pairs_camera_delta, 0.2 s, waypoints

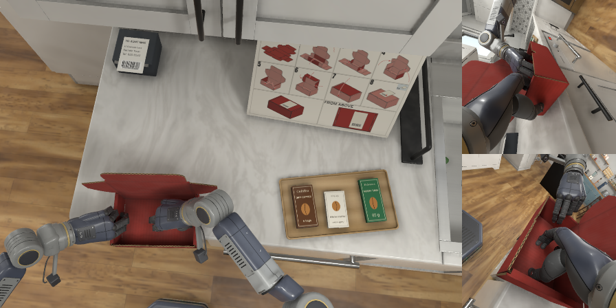R -153 193 1048, -1 29 96, -100 -1 0, 55, tips 14 12 125, 24 82 125, 6 82 125, -10 40 66, -22 39 60. L -304 172 1035, 21 -24 95, -98 0 22, 5, tips 12 -41 123, 23 -60 124, 6 -60 124, -10 -43 56, -22 -42 51. Base. Camera 1990, 1 -30 -95

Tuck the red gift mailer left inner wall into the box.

R: position x=+2 y=-1 z=-4 rotation rx=-0.1 ry=+0.0 rz=+0.0 grip=+10 thumb thumb_x=+3 thumb_y=-7 thumb_z=+0 index index_x=+0 index_y=+6 index_z=+0 middle middle_x=+1 middle_y=+11 middle_z=+0 ring ring_x=+0 ring_y=+0 ring_z=+0 little little_x=+0 little_y=+0 little_z=+0 | L: position x=+2 y=+5 z=+13 rotation rx=-1.5 ry=-0.8 rz=+0.8 grip=-4 thumb thumb_x=+6 thumb_y=-23 thumb_z=-10 index index_x=-1 index_y=+7 index_z=-2 middle middle_x=-1 middle_y=+12 middle_z=-5 ring ring_x=+0 ring_y=+1 ring_z=+0 little little_x=+0 little_y=+0 little_z=+0 | base forward=+0 left=+0 turn_left=+0.0
